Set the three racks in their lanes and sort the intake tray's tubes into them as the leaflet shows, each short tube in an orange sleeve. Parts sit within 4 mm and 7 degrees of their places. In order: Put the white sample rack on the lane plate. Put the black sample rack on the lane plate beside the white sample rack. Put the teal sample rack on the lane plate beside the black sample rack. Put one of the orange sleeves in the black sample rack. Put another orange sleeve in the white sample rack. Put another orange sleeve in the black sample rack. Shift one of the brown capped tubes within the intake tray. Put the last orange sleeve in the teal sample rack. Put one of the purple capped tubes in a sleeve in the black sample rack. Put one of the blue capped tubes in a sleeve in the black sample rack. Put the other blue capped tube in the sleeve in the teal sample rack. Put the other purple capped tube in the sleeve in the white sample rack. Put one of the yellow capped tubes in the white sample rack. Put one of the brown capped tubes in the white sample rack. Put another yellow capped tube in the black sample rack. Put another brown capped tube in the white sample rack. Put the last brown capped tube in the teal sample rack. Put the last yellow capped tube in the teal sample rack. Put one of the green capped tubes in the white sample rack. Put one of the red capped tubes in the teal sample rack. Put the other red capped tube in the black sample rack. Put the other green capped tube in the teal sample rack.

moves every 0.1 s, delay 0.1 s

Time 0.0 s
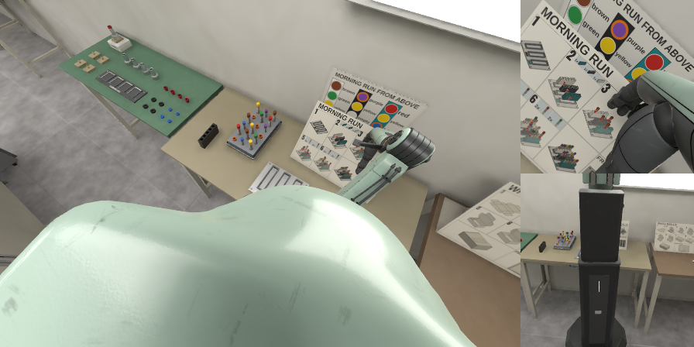C564 R593648338500600500544500590115t519487648i527625649m505626650r484626645e538652271

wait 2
Ri501500500m501500500r500488501
Ri502500500m502500500r500451492
Ri503500500m502500500r502430465
Rm502500500r503441438
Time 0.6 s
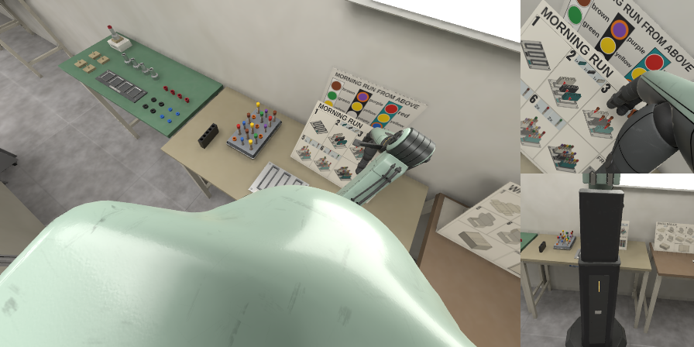C564 R593648338500600500544500590115t519487648i529625649m507626650r483591643e538652271

Rr503473445
Rr501495471
Rr500500491
Ri500499500r500500498
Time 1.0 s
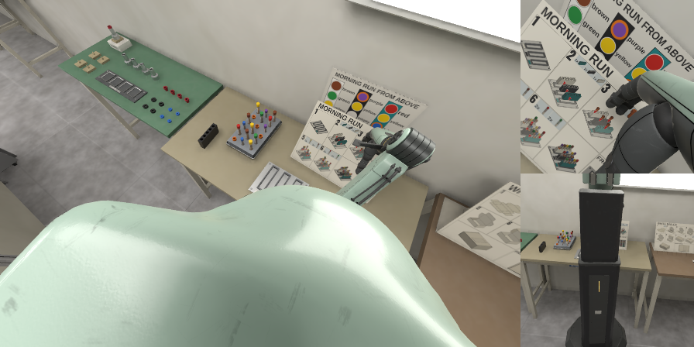C564 R593648338500600500544500590115t519487647i530625649m508626650r486548581e538652271

R501495500t500504501i500494501m500496500
R503486501500502500500t500507501i500491501m500493500
R508481504500505500500t500510501i500489500m500490500
R514482508500508500500t500510500i500490500m500490500
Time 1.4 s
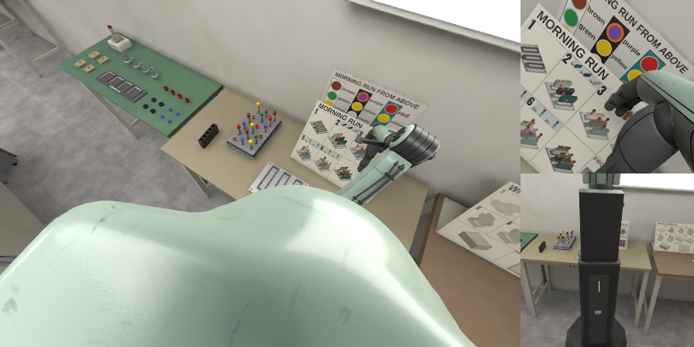C564 R595643338500600500547500588104t520494649i530615650m508619650r486548580e541650274

R521483511500512500500t500510500i500490500m500489500
R525483512500515500500t500510500i500490500m500489500
R527484512500516500500t500510500i500489500m500489500
R527484513500516499500t500511500i500489500m500489500
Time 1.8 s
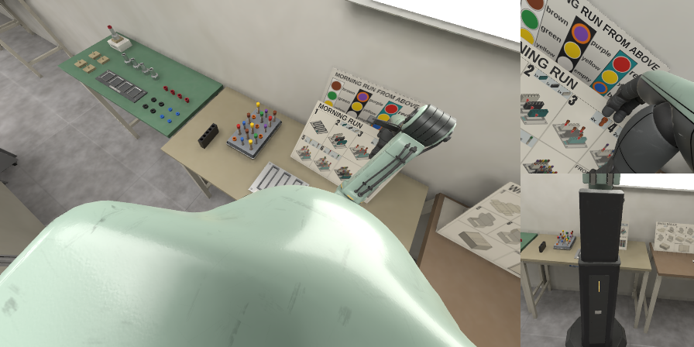C564 R605636343499600500565500576077t520507649i530601650m508605650r486548580e548644281

R526484513500515499500t500511500i500489500m500489500
R524485512500515499500t500510500i500489500m500489500
R520487510500512499500t500510500i500495500m500489500
R514491507500508499500t500509500i500495500m500495500
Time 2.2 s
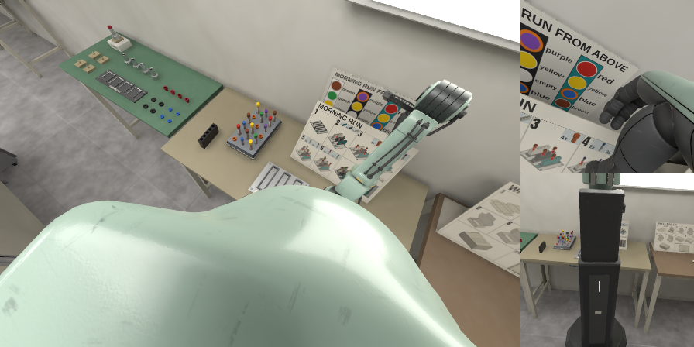C564 R615630348499600500579501562053t520518649i530589650m508592650r486548580e552638287

R508495504500505499500t500508500i500496500m500495500
Rt500503500m500497500
Rt500499500i500499500m500499500
Rt500505499i500497499m500497499r500500499
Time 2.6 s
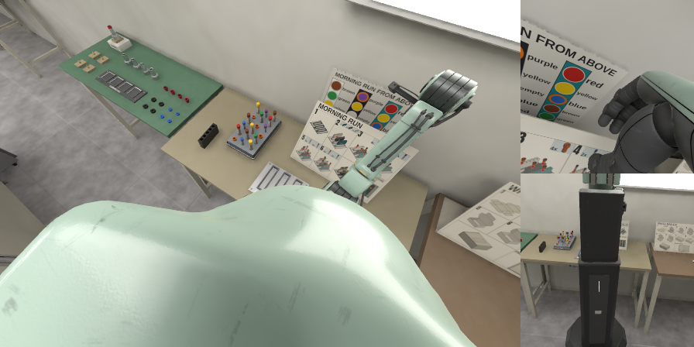C564 R618628350500600500582500557040t520526649i530585650m508586650r486548580e554635290

Rt500501500i501500500m500499500r500501500
Rt500503500i500498500m500498500 B500500499
Rt500499500i500501500m500500501 B500500495
B500500490
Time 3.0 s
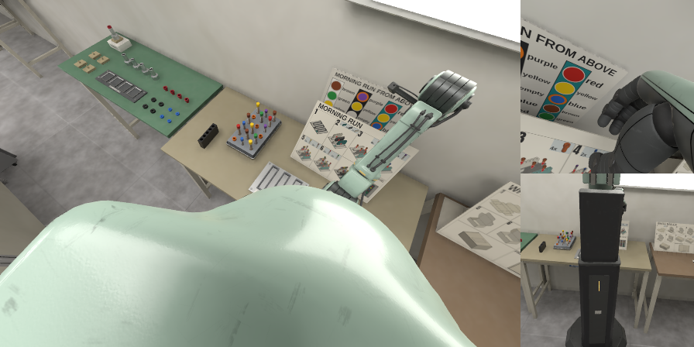C564 R618628350500600500582500557037t520528649i531583650m508584650r486549580e554636290

Rm500501500r500499500 B500500485
B500500480
R501500499 B500500475
B500500471
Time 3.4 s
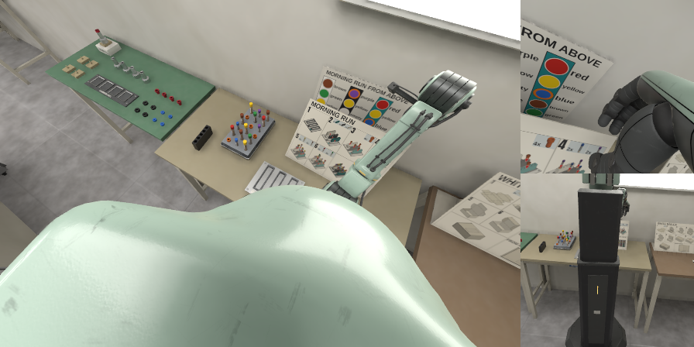C564 R618628349500600500582500557038t520528648i530584650m508585650r486548580e554636290

B500500467
B500500463
B500500459
B500500455
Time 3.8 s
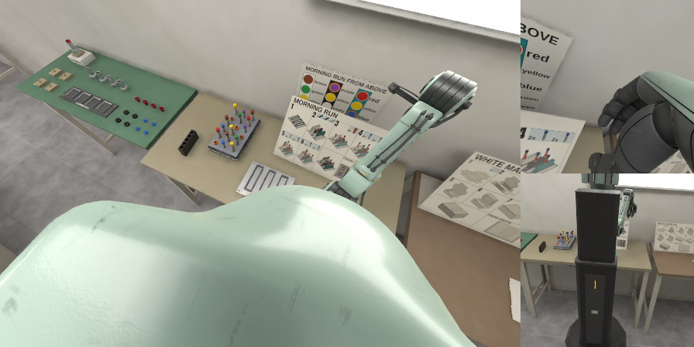C564 R618628349500600500582500557038t520528648i530584650m508585650r486548580e553636291

B500500451
R501499499 B500500448
B500500445
R500500499 B500500441
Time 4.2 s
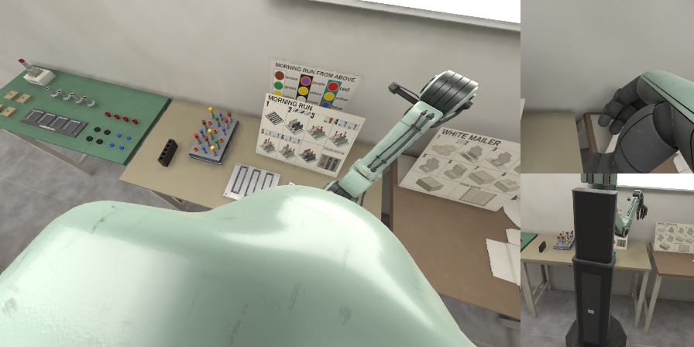C564 R618628349500600500582500557038t520528648i530584650m508585650r486548580e555635290

B500500439
B500500437
B500500435
B500500433
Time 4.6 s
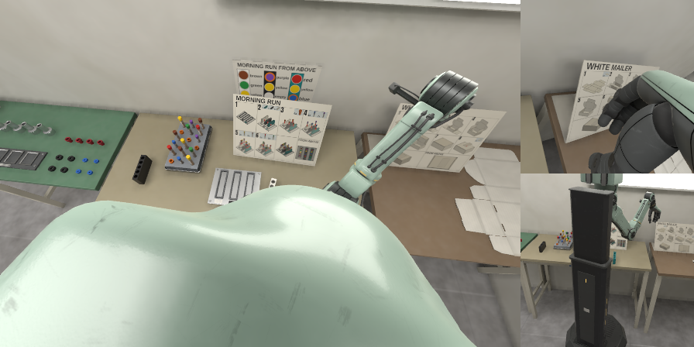C564 R618628349500600500582500557038t520528648i530584650m508585650r486548580e553636291

B500500432
B500500432
B500500431
B500500430
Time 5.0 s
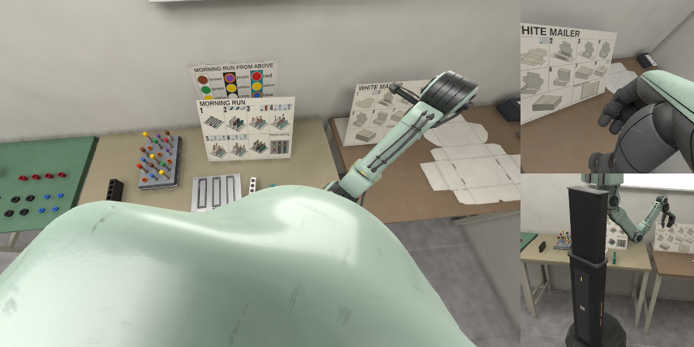C564 R618628349500600500582500557038t520528648i530584650m508585650r486548580e555636290

B500500430
B500500431
B500500432
B500500432
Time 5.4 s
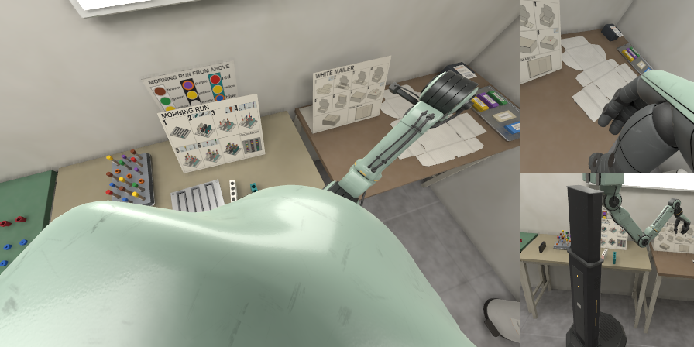C564 R618628349500600500582500557038t520528648i530584650m508585650r486548580e553636292

B500500433
B500500436
B500500438
B500500440
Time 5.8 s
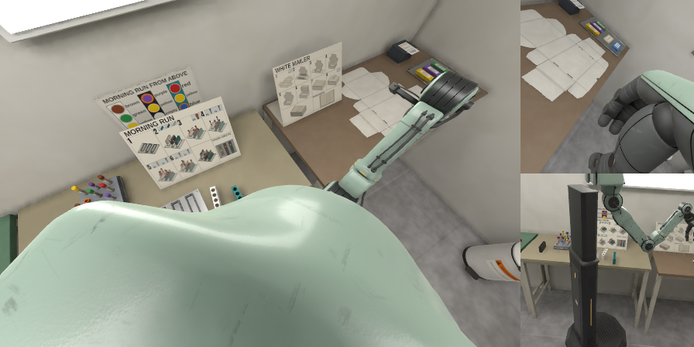C564 R618628349500600500582500557038t520528648i530584650m508585650r486548580e553636291

B500500443
B500500446
B500500448
B500500452
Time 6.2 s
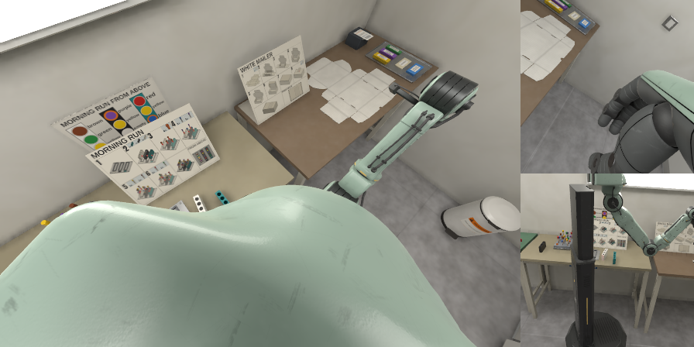C564 R618628349500600500582500557038t520528648i530584650m508585650r486548580e555636290

B500500456
B500500460
R499500501 B500500463
B500500468
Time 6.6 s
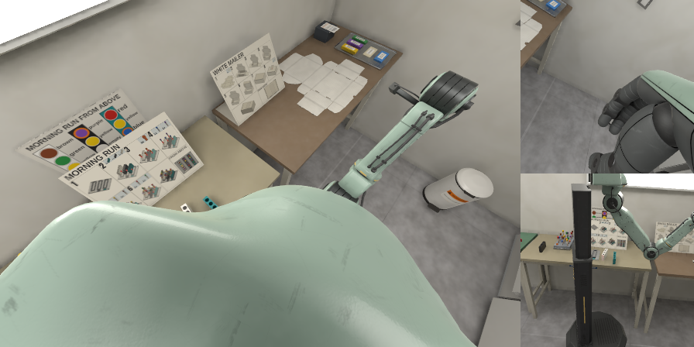C564 R618628349500600500582500557038t520528648i530584650m508585650r486548580e554636291

B500500473
B500500477
B500500481
R499500501 B500500486
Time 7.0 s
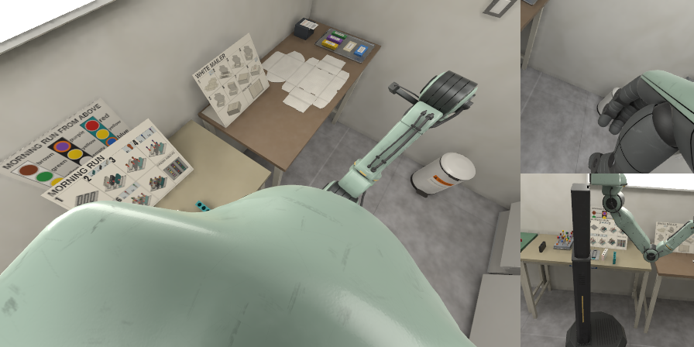C564 R618628349500600500582500557038t520528648i530584650m508585650r486548580e554636291

B500500492
B500500497
B498500499
B493500500
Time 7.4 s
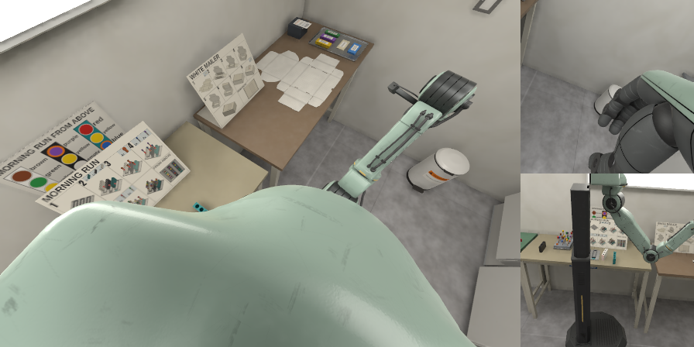C564 R618628349500600500582500557038t520528648i530584650m508585650r486548580e554636290

B487500500
B481500500
B475500500
B470500501
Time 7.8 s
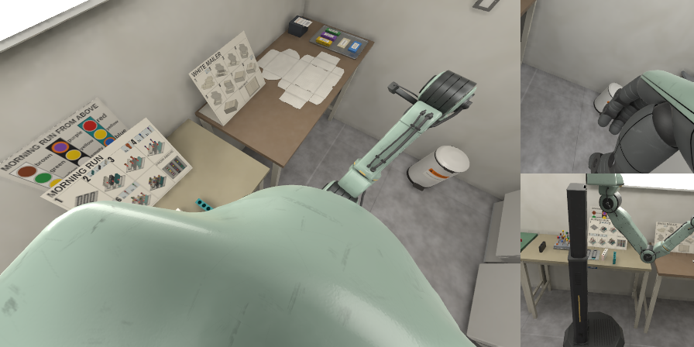C564 R618628349500600500582500557038t520528648i530584650m508585650r486548580e555636291

R499499499 B465500501
B460500500
B455500500
B451500500
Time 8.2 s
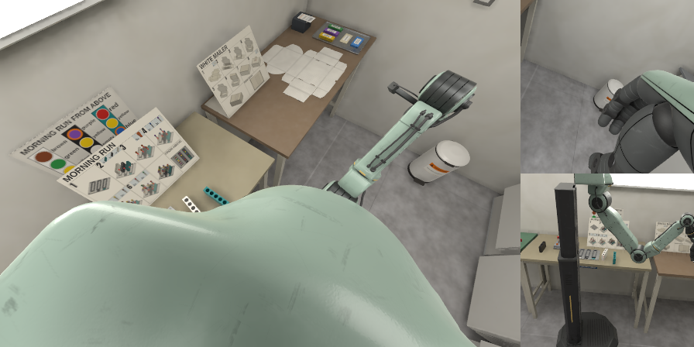C564 R618628349500600500582500557038t520528648i530584650m508585650r486548580e555636292

B448500500
B444500499
B441500499
B440500500
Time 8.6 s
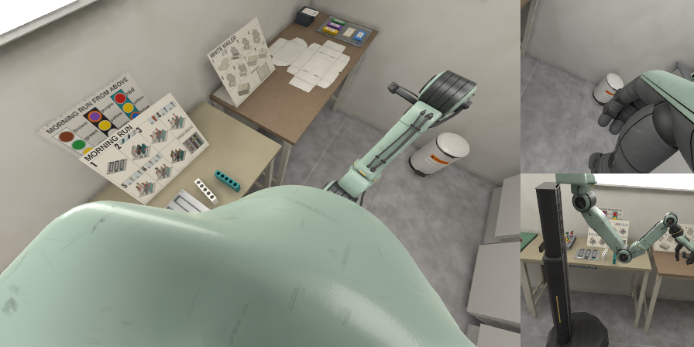C564 R618628349500600500582500557038t520528648i530584650m508585650r486548580e554636290

B438500500
B436500500
B435500500
B435500500
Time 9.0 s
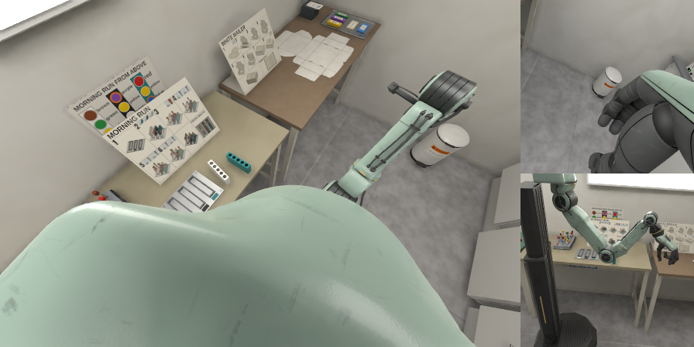C564 R618628349500600500582500557038t520528648i530584650m508585650r486548580e556636293

B436500500
B437500500
B439500500
B441500500
